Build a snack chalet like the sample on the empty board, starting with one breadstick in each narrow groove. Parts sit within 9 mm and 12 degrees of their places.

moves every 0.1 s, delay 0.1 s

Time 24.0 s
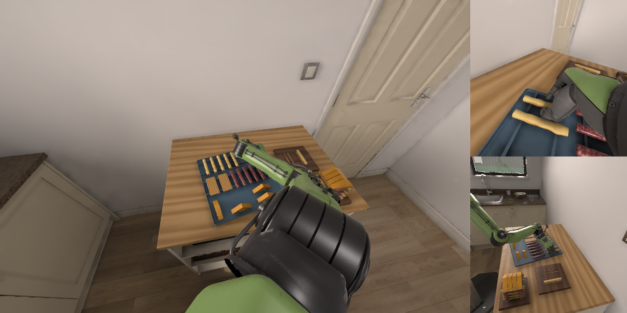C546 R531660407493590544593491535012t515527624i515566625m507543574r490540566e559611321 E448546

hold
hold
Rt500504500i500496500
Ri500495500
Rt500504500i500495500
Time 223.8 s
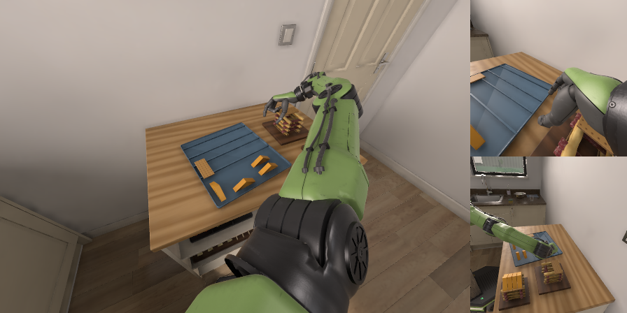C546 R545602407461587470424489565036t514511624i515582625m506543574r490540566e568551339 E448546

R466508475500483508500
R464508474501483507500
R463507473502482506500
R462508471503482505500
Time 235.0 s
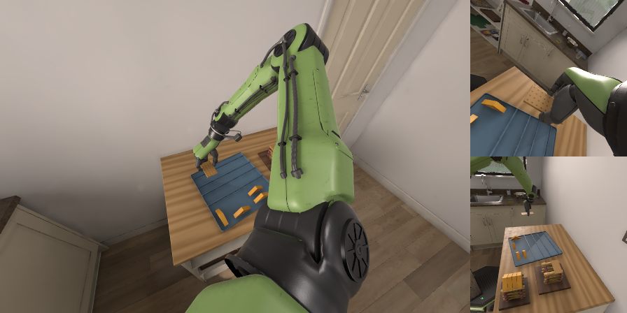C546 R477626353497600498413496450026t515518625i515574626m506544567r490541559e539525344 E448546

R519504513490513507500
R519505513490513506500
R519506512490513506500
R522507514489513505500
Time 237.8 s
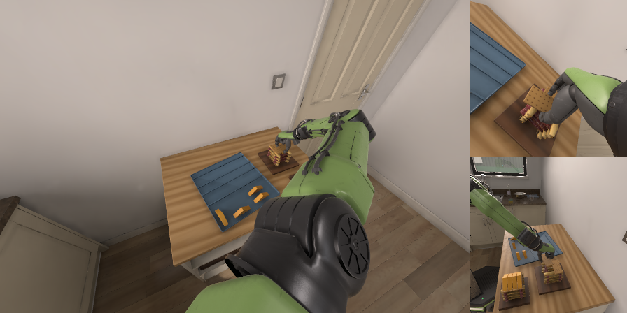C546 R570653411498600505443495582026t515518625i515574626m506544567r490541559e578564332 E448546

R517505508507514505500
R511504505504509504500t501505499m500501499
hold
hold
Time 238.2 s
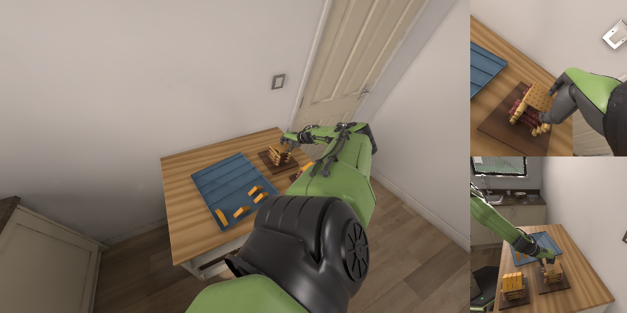C546 R576655414493599513458485589026t515518624i515574626m506544566r490541559e582571328 E448546

hold
R499505500503502502500
R500511500505503504500
R500513499505503503500
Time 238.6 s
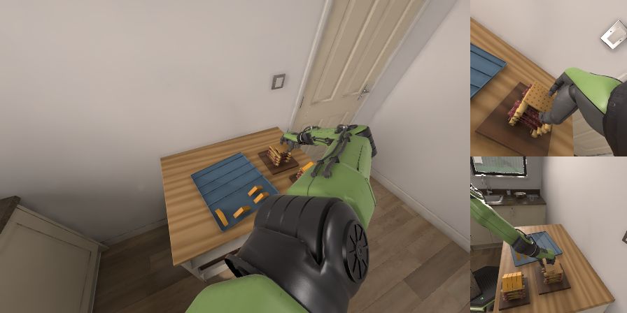C546 R576656414492598516460482590026t515518624i515574626m506545566r490541559e582572327 E448546

R499510500504502500500
R499507500
R499505500502501499500
R500503499501500499500
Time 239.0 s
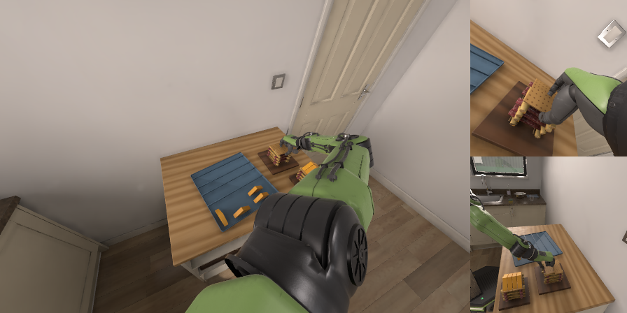C546 R575660414492597521462477590026t515518624i515574626m506545566r490541559e583578324 E448546

R499501499
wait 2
R500499500t500504499i500496499
Rt500501500i500499500
Rt500499500i500501500
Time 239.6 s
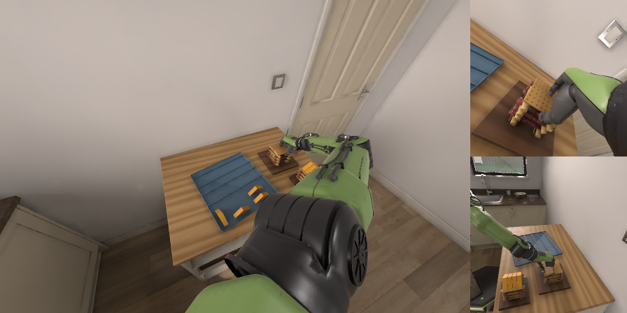C546 R575661414492597522462477590026t515518624i515574626m506545566r490541559e583579324 E448546

Rt500498500i500502500
Rt500497500i500503500
Rt500496500i500504500
Ri500505500m500499504r500499503
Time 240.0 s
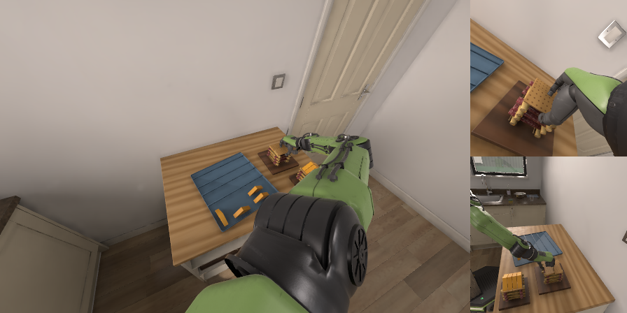C546 R575661414492597522462477590030t515516624i515576626m506545566r490541559e583579324 E448546

Rm500499505r500499505
Rm500500506r500499505
Rm500500504
Rm500500503r500500502
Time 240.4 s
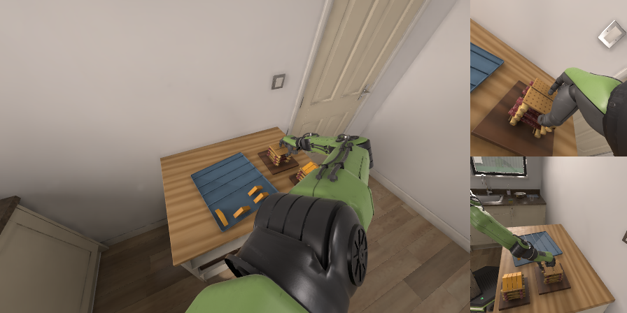C546 R575661414492597522462477590035t515513624i515581626m506544571r490540564e583579324 E448546

hold
hold
R499490501498499503500t500509500i500492500
R496482502496497506500t500504500i500496500
R483482500494495507500t501515498i502485498m500500498r500500498
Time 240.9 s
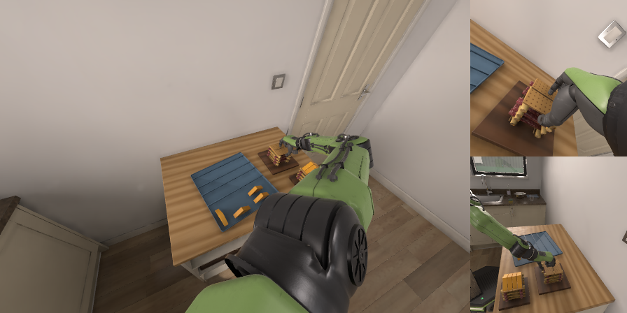C546 R575659414491597521462477590032t515514624i515579626m506544574r490540566e583578324 E448546

R467491496493495506500t500503500i500494500m500500501r500500501
R456504491494496502500t500502500m500500501r500500501
R452515486497497498500t500502500i500496499m500500501r500500501
R452520480498498496500t501517496i502482495m500500497r500500497
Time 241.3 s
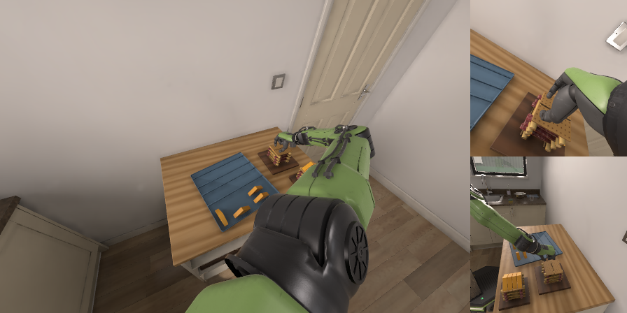C546 R563656413483598512458482589019t515522624i515570626m506543574r490540566e582572327 E448546

R454520475499499496500t500502500i500497500m499500500r500500499
R457518471499499496500t499495502i499508502m500500501r500500501
R458515467499499496500t499491502
R460511463499499495500r500500501
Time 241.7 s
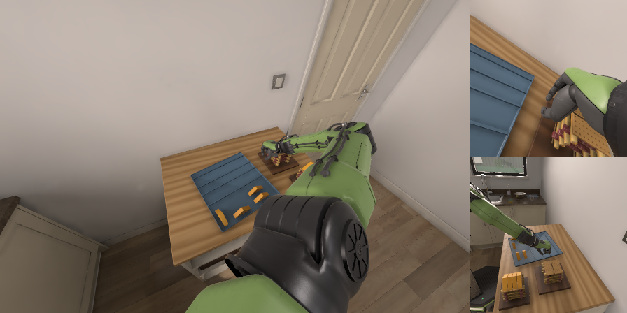C546 R544664403488599509455486588012t515527624i516565625m506543574r490540565e582570328 E448546

R462509460499499495500t500499500
R465506457499499496500
R468503454498499496500
R471499453498499496500
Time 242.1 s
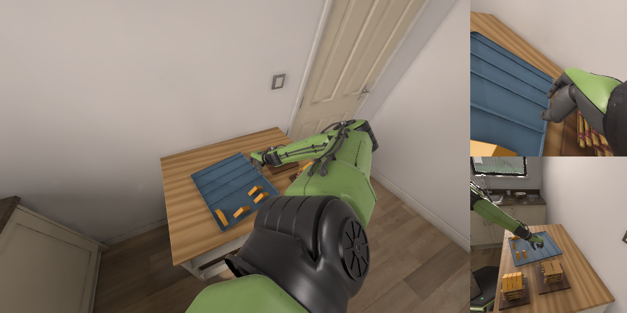C546 R529668387495600508453490588018t515523624i515570626m507543574r490540566e582569328 E448546

R474496451499499496500
R477493450499499496500
R481490449498498495500
R485488449498498495500
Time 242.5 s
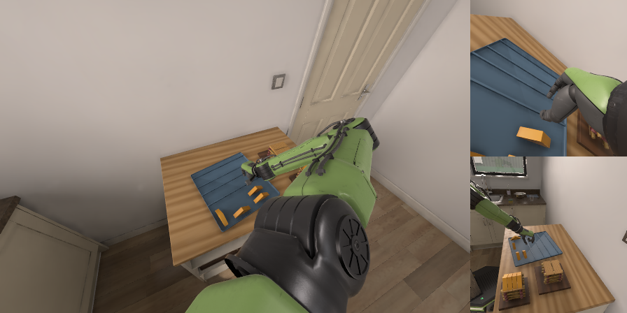C546 R518667366500600507452494587018t515523624i515570626m507543574r490540566e581568329 E448546

R488486448498499496500
R493488447498499497500
R498493450497499498500
R501507462496499501500
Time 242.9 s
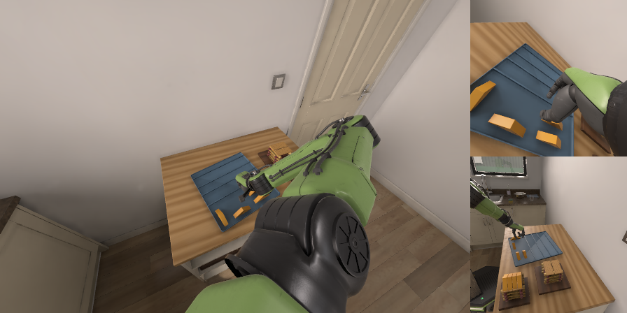C546 R514661345506600505450499586018t515523624i515570626m507543574r490540566e583568328 E448546

R501520476496498504500
R499526487497498505500
R497523493498499504500
R497514496
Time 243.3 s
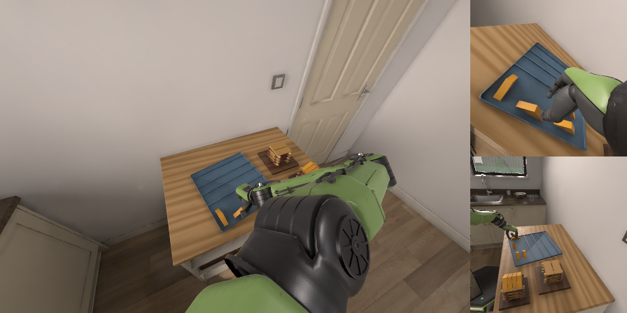C546 R513667333503600500448501585018t515523624i515570626m507543574r490540566e592586310 E448546

hold
R499501500
hold
hold
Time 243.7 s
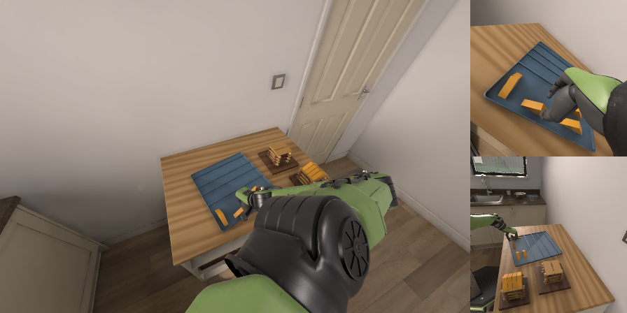C546 R513671332501600499448501585018t515523624i515570626m507543574r490540566e593592303 E448546

hold
hold
R500499501
hold
hold
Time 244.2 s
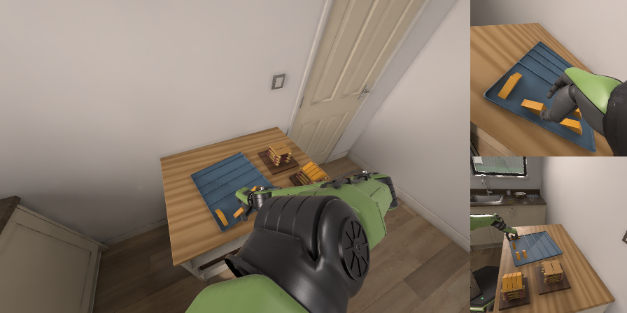C546 R513671332501600499448501585018t515523624i515570626m507543574r490540566e593592303 E448546

hold
R500505502500501501500
R500511503
R500514502
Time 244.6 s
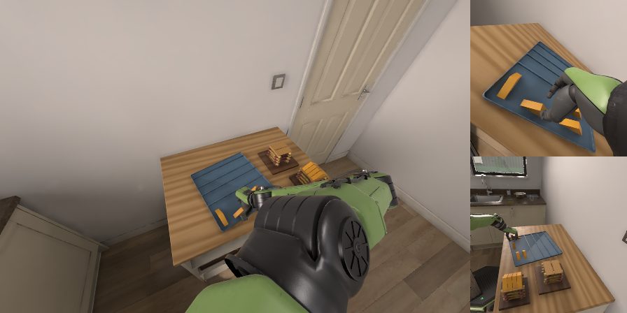C546 R513671333500600499448501585018t515523624i515570626m507543574r490540566e593592303 E448546

R500514501500501500500
R499512500
R499510500500500500500
R500508500
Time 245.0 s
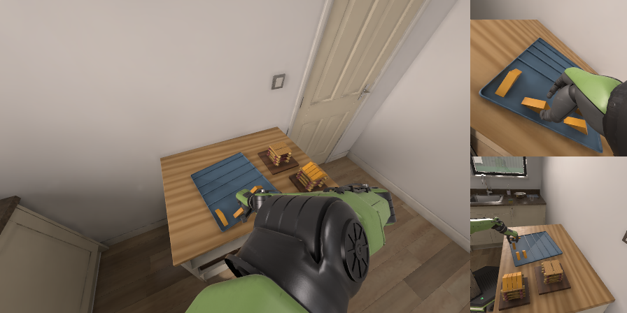C546 R513677333499600500449500586018t515523624i515570626m507543574r490540566e592599296 E448546

R500506500
R499503500
hold
hold
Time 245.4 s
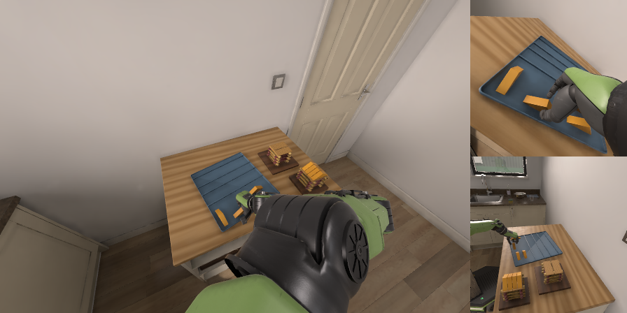C546 R513679333499600500449500586018t515523624i515570626m507543574r490540566e592602293 E448546

hold
Rt500505500i500494500
hold
Rt500505500i500494500
Rt500504500i500494500
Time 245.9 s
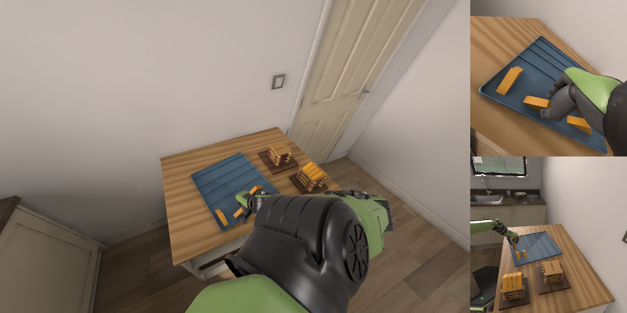C546 R512679333499600500449500586012t515527624i515565626m507543574r490540566e592602293 E448546

R500500500t500504500
Rt500504500
Rt500503499i501495499r500500499
Rt501507498i502491497m500500497r500500497
hold
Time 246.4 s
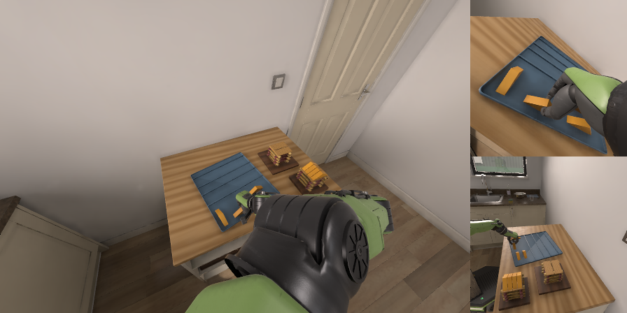C546 R513679333499600500449500586008t515530625i515562626m507543574r490540566e592602293 E448546

Rt501509498i501491498m500500497r500500497
Rm500500497r500500497
Rm500500497r500500497
Rt501508498m500500497r500500497
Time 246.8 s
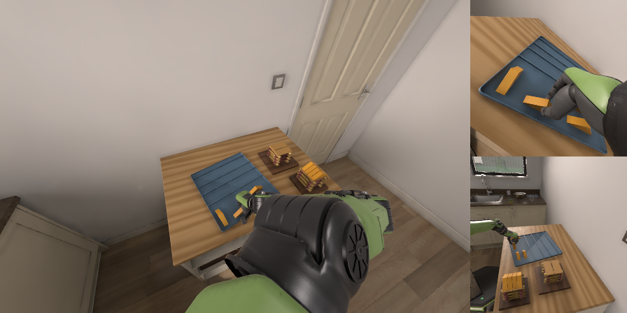C546 R513679333499600500449500586007t515530625i516560626m507544570r490540562e592602293 E448546

R500495502500500499500t501507498i501493498m500500497r500501498
R501486505501500499500t501506498i501494498
R501473509502501498500t501505499i501495498r500501500
R500461513503501496500t501506499m500500501
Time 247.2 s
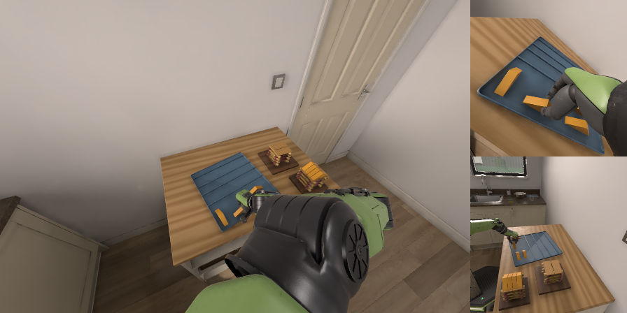C546 R513677334500600500449500586007t515530624i516560626m507544567r490541559e592599296 E448546

R498458516504501496500t501509498i501493498m500501500
R496463519504500496500i501492498r500501499
R497476526503500497500t500509498m500500498
R500495538502501499500
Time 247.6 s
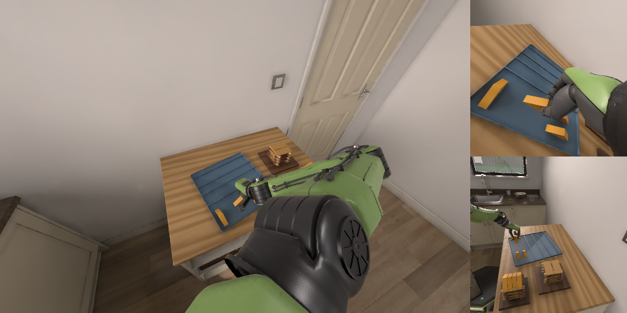C546 R512661341505600505450498586007t516530624i516561626m507544567r490542559e588577320 E448546

R506509548t500508498r500500499
R514516552500501501500
R520516551499501501500
R523513550499501502500
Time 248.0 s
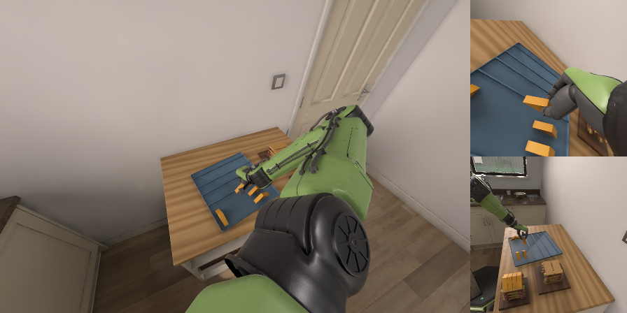C546 R515663359506600507451497587007t515530624i516561626m507544565r490542558e576562334 E448546

R525507550499501502500
R527502550499501501500
R528498549499501501500
R529494548499501501500
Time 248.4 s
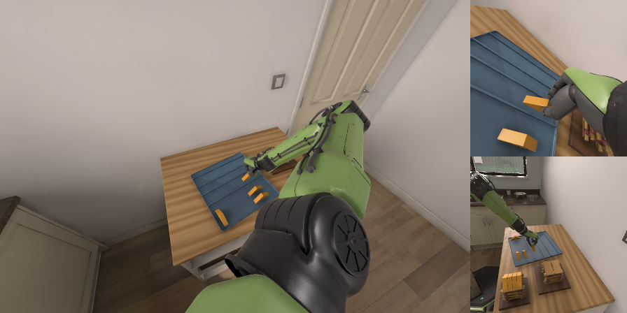C546 R525667380503600504452498588007t515530624i516561626m507544565r490542558e574560336 E448546

R530489546499501501500
R531483544499501501500
R531478542499501501500
R530474540499501501500
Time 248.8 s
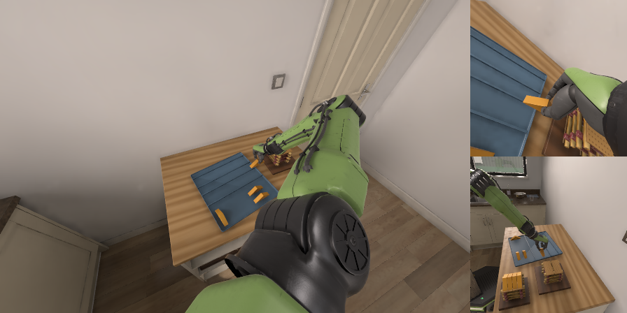C546 R537663399502600502453499588007t515530624i516561626m507544565r490542558e571558337 E448546

R529470538499502501500
R529466535498502501500
R528462531498501501500
R526459527498501501500
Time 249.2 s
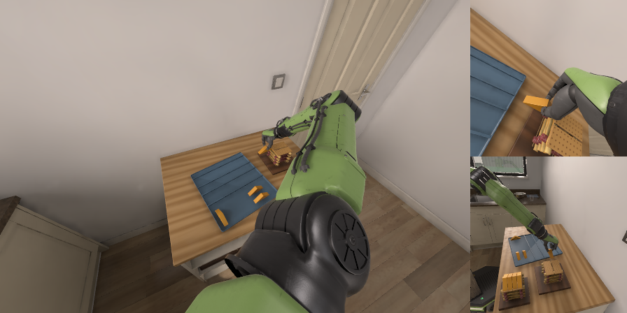C546 R550650415500600500455500589007t515530624i516561626m507544565r490542558e568555339 E448546

R524455524
R523452521499501501500t502508498m500501499
R521450516498501501500
R519449512498502501500
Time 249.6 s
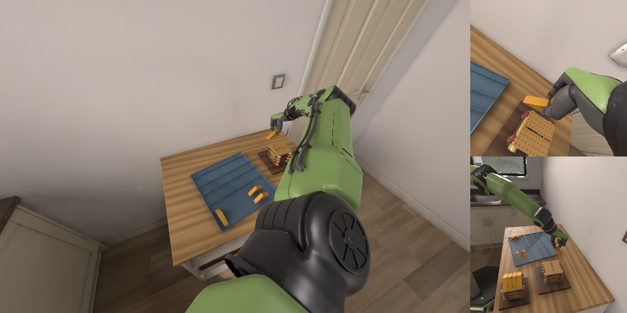C546 R560632425498600498456501590007t515530624i516561626m507544565r490542558e565554341 E448546

R517456508499502500500
R515471504500502498500
R511491500
R505509498501501498500
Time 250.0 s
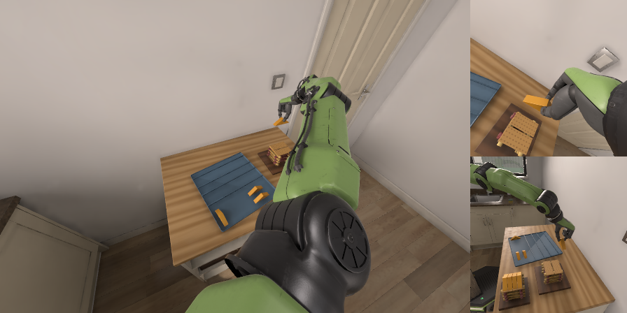C546 R568615429498600496458503591007t516530625i516561626m507545564r490542558e562552342 E448546

R502516498e503503499
R500511499
hold
hold
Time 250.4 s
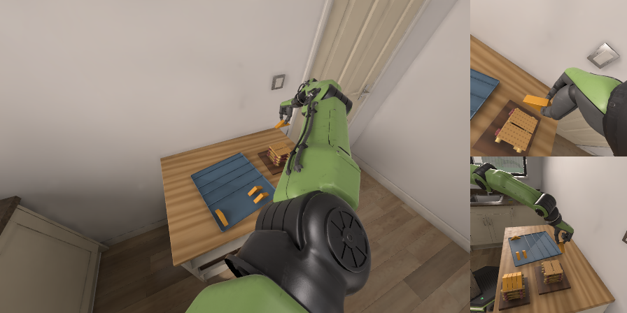C546 R569619429500600496459503591007t516530625i516561626m507545564r490542558e563553342 E448546

hold
hold
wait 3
R499501499
R500506499e500507500
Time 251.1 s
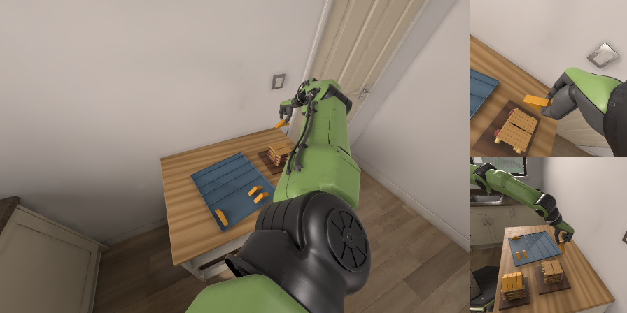C546 R569619429500600497459503591007t516530625i516561626m507545564r490542558e563553342 E448546

R500513499e500515500
R500521500e500521500
R500526500e500523500
R500528500e501524500
